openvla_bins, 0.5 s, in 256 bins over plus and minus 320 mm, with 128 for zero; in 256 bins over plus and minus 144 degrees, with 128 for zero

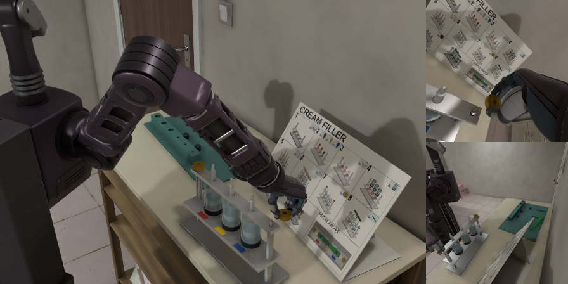R 154 150 982, 2 85 52, 91 -23 35, 21, tips 12 22 104, 19 56 105, 4 56 105, -8 36 47, -19 35 43. Base. Camera 862, -1 -85 -52

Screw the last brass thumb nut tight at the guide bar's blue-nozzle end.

121 129 129 128 141 137 21 128 128 128 128 128 128 128 128 128 128 128 128 128 128 128 128 128 128
